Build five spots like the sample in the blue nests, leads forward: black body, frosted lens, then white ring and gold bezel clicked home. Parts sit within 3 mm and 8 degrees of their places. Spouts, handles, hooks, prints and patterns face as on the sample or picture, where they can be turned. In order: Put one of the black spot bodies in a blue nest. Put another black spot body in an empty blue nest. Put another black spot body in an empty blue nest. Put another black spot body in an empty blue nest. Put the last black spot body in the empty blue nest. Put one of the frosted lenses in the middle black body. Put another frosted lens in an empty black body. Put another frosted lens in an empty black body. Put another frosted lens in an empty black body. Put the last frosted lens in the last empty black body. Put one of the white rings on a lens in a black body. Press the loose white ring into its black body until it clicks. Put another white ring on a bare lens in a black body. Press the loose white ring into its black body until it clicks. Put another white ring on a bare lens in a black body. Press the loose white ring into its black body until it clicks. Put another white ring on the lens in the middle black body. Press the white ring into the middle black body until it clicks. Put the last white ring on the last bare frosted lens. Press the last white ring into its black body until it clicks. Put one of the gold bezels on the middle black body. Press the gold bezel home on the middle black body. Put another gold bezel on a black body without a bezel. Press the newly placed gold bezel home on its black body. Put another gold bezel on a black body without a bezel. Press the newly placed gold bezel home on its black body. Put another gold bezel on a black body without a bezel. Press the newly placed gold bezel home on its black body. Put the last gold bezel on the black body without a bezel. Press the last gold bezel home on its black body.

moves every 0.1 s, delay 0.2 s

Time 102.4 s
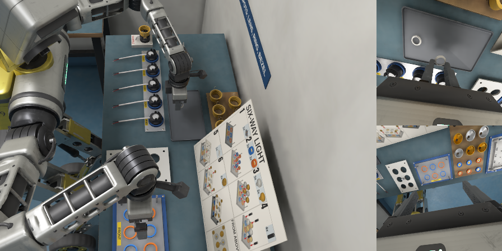C556 R492697321500600500512500401110e431659287 L510757446501600500511500401025e476687504

L468494536e468496535
L467497536e465497533
L467501536
L473505531
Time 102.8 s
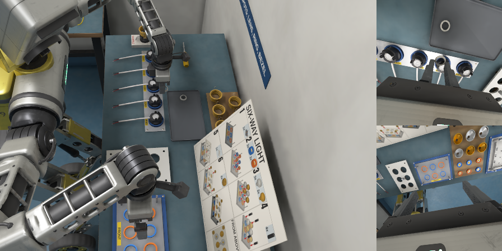C556 R492697321500600500512500401110e431659287 L494754463500600500511500401025e458684524

L479511523
L489515513
L499515505500500500500
L503513500
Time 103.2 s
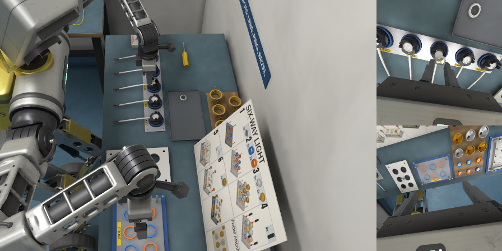C556 R492697321500600500512500401110e431659287 L484758473500600500511500401025e447685532

L502510499
L501505500
hold
hold
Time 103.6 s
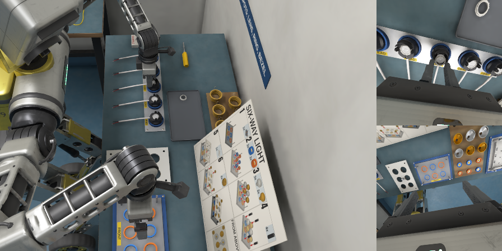C556 R492697321500600500512500401110e431659287 L485763474500600500511500401025e447688532

L500500500500500500504
hold
hold
hold
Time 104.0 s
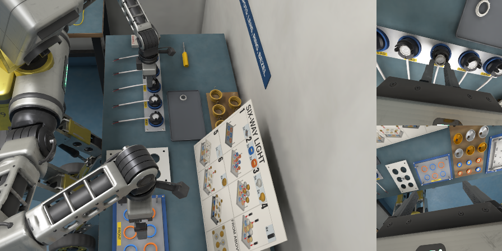C556 R492697321500600500512500401110e431659287 L485763474500600500511500401029e447688532

L500498500
L500492500
L502488500
L506493501
L509499501500500500471
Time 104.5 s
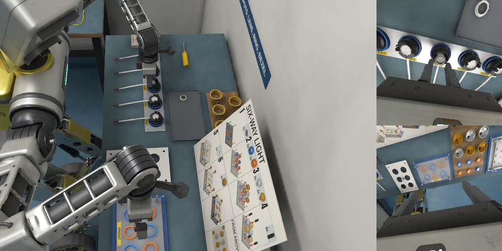C556 R492697321500600500512500401110e431659287 L485760474500600500511500401029e447687532

L506502500
L502503500
L500505500
L500506500
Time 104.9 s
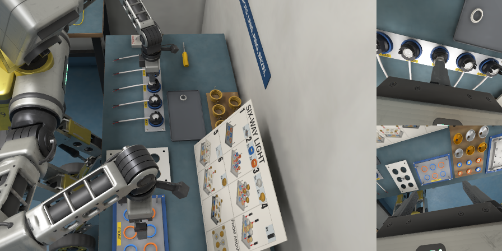C556 R492697321500600500512500401110e431659287 L488760474500600500511500401000e448687531

L501504500
L501503500
L504503500
L505503500
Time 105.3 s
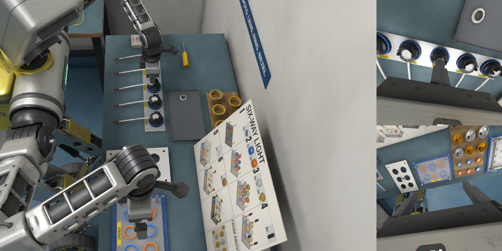C556 R492697321500600500512500401110e431659287 L488761474500600500511500401000e448687531

L504504500
L503504500
hold
hold
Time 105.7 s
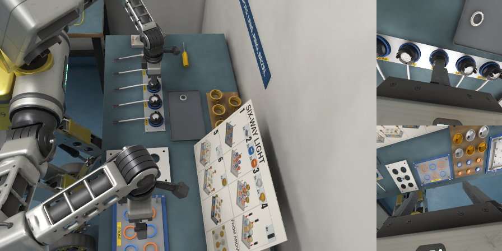C556 R492697321500600500512500401110e431659287 L490762474500600500511500401000e449688531

L501501500
L500501500
L499504500e500498500
L498508500
L498512501
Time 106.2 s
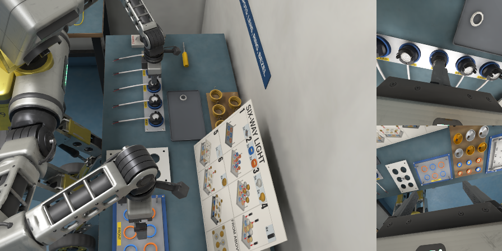C556 R492697321500600500512500401110e431659287 L490762474500600500511500401000e449687531

L497515501
L497518501
L497520501
hold
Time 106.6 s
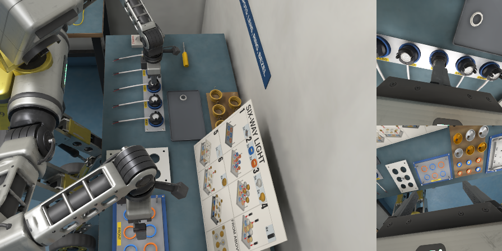C556 R491697321500600500512500401110e431659287 L489762474502600500511500401000e449687531

hold
L498510501
L499501501
L499496500
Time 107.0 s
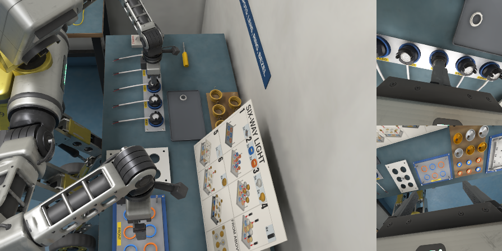C556 R491697321500600500512500401110e431659287 L489762474502600500511500401000e449687531

L499492500
L500492500
L501497500500500500530
hold
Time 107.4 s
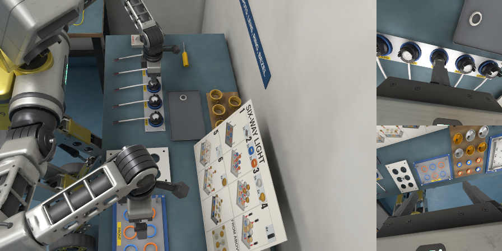C556 R492697321500600500512500401110e431659287 L489760474500600500511500401000e449687531

L500500500
hold
hold
hold
L500497500
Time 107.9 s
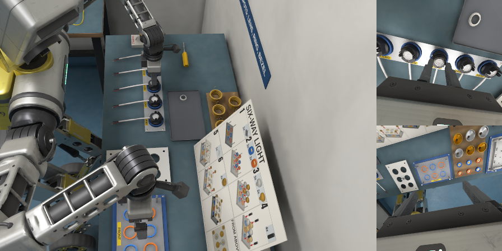C556 R492697321500600500512500401110e431659287 L489759474500600500511500401030e449686531

L500495500500501499470
L500496500502505496500
L501498501505510493500
L501500501506513491500
L501500500505514490500
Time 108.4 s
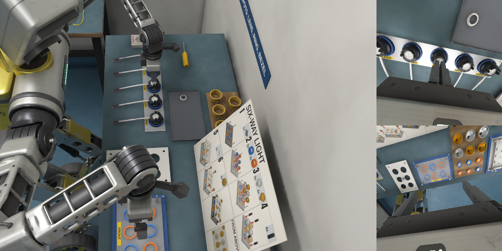C556 R492697321500600500512500401110e431659287 L489758474503600501507501400000e448686531

L501500500505513490500
L501500501505513490500e497496501
L500500501506513491500
L501499500506513491500
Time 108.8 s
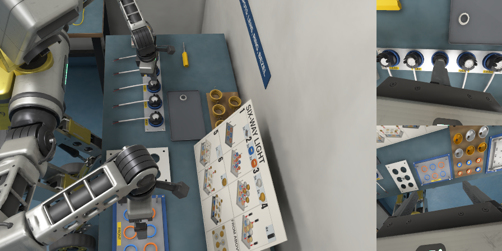C556 R492697321500600500512500401110e431659287 L490758474518598508488510401000e447686532

L501499500505513490500
L501499500505513490500
L501499500505513491500
L501499500505513491500
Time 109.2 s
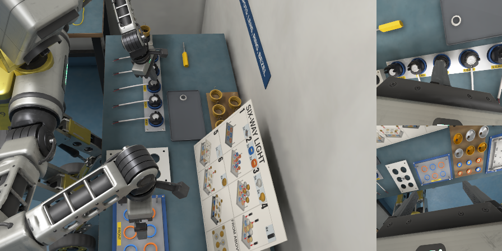C556 R492697321500600500512500401110e431659287 L490757474536593511469523408000e445686533

L500499499506513490500
L501501499505512491500
L501506500503507495500
L500511500501502498500
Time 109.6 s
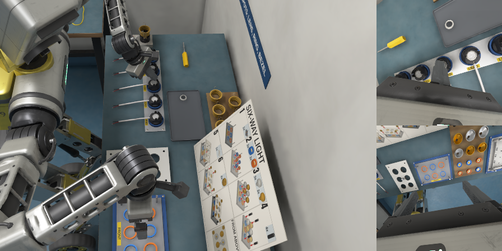C556 R492697321500600500512500401110e431659287 L491757474551585510456536418000e442688534

L500510500
L500507500
L500504500
L500501500
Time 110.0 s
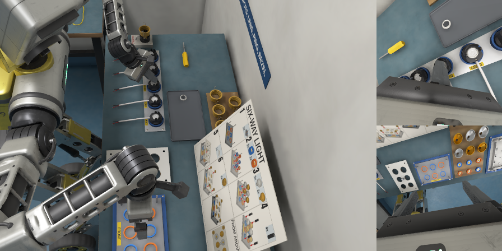C556 R492697321500600500512500401110e431659287 L491760474554583509454539420000e442690534

L500492500
L500484500500499501500
L499488500498495504500
L499497500495490508500
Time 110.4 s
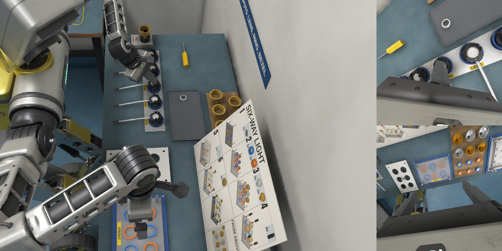C556 R492697321500600500512500401110e431659287 L491760474554584509454539420000e442689534

L500501501494487510500
Re500500500 L500501501495486510500e509494496
L499501500495487509500
L499501500495487509500
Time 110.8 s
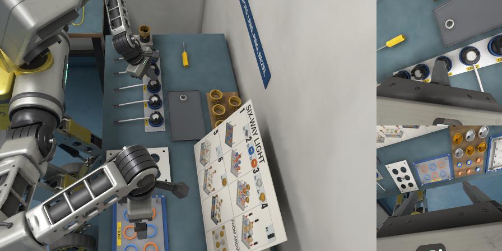C556 R492697321500600500512500401110e431659287 L491757474544589510461529413000e443687534

L499501500495487510500
L499501500494487510500
L499501500494487509500
L499501500495487509500
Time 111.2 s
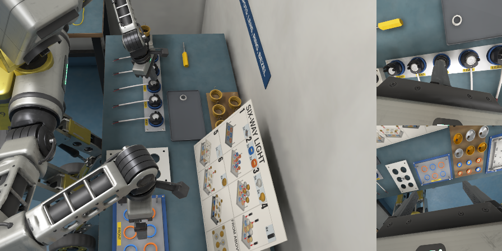C556 R492697321500600500512500401110e431659287 L490757474526596510479516404000e446685532

L499501499495487510500
L499501499495487510500
L499500499495487509500e503498498
L499500499495488509530
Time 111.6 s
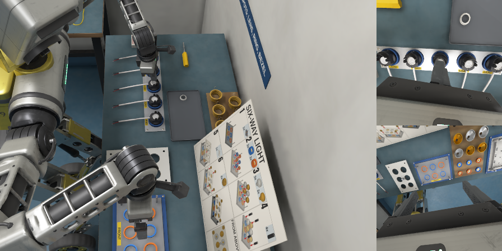C556 R492697321500600500512500401110e431659287 L490758474513599506495507400000e448685531

L500503500497493506500
L500505500
hold
hold
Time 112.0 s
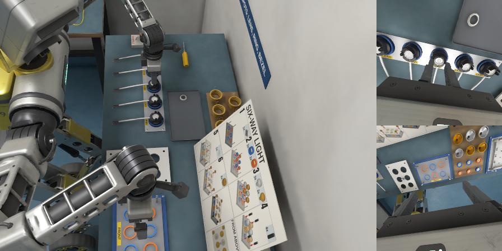C556 R492697321500600500512500401110e431659287 L489759474500600500511500401030e449686531

hold
L500502500500500499470
L500504500
L500505500
L500505500
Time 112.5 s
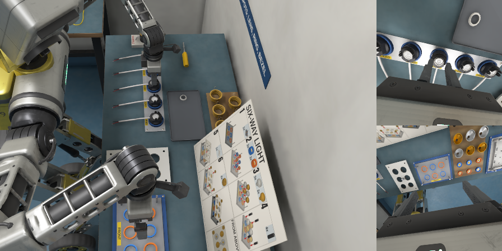C556 R492697321500600500512500401110e431659287 L489760474500600500511500401015e449686531

L500504500
L500503500
L500503501
L501503501
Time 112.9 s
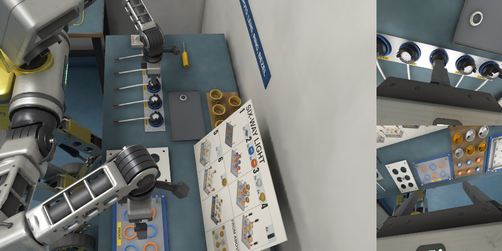C556 R492697321500600500512500401110e431659287 L489761474501600500511500401000e449687531

L501502501
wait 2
L501500501
hold
L500503500
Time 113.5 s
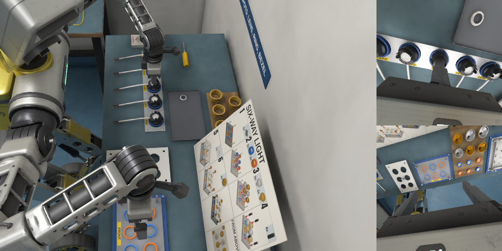C556 R492697321500600500512500401110e431659287 L489762474500600500511500401000e449687531

L498507500
L498511500
L497514500
L498515501
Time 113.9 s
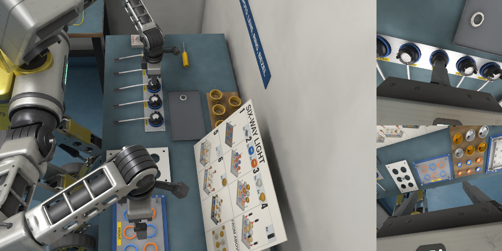C556 R491697321500600500512500401110e431659287 L489762474501600500511500401000e449687531

L498517501
hold
L497517501
hold
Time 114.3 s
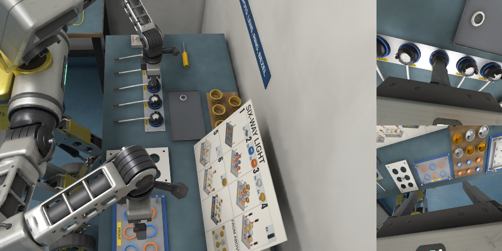C556 R491697321500600500512500401110e431659287 L489763474502600501511500401000e449688531

hold
L499499500
Re500500500 L502483499e500490500
L513475494e507487496
L523480488500500500533e518489488
L533494485
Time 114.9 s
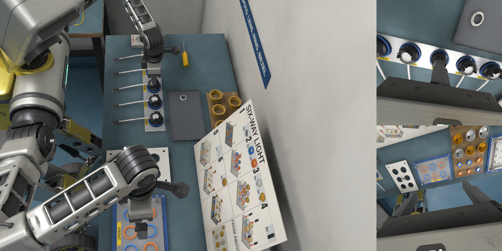C556 R492697322500600500512500401110e431659287 L490760474500600500511500401000e449686531

L538504483
L537510482
L535515483
L527518487
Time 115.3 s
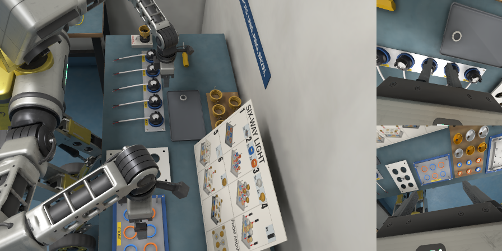C556 R492697321500600500512500401110e431659287 L505757467500600500511500401033e463685520

L517519491
L508512496
hold
hold
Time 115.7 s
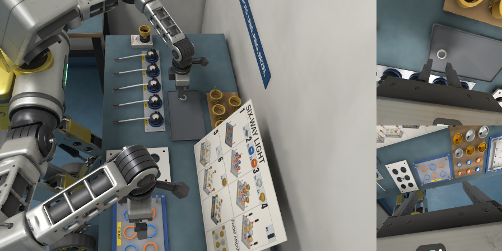C556 R492697321500600500512500401110e431659287 L515764462500600500511500401033e469689514

hold
L501508500
L501516500
L500515500
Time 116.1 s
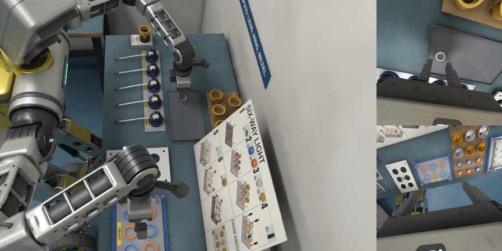C556 R492697321500600500512500401110e431659287 L516764462500600500511500401033e469690513

L500508500
hold
hold
L500500500500500500490
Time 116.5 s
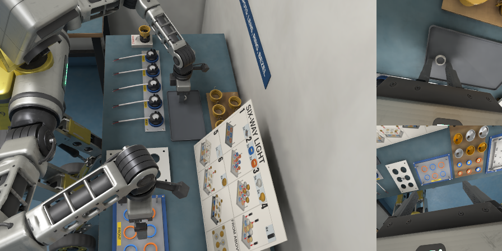C556 R492697321500600500512500401110e431659287 L516770462500600500511500401033e470692513

hold
hold
hold
L500500500500500500497
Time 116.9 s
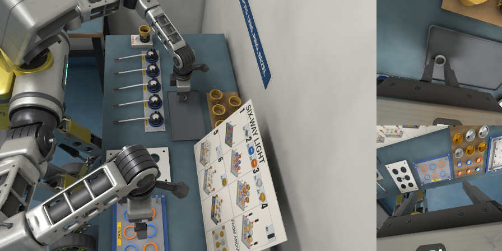C556 R492697321500600500512500401110e431659287 L516770462500600500511500401025e470692513

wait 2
L500494500e500493501
L499488502
L492481512
L483476524
